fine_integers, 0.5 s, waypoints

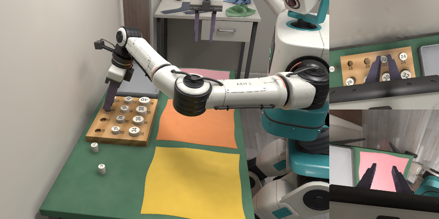R 414 -236 998, -1 9 -100, -98 -18 0, 50. L 649 215 897, 34 6 -94, 17 -98 0, 21. Base. Camera 200 1015 1468, 25 -80 -55, -95 -30 0
41420,-23628,99834,-23628,19757,1015,5001,64922,21468,89693,-30501,-2681,-5368,2075,0,0,0

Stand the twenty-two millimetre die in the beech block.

41398,-23633,99811,-23629,19756,1014,5001,64920,21462,89050,-30573,-2600,-5310,1576,-2,3,4
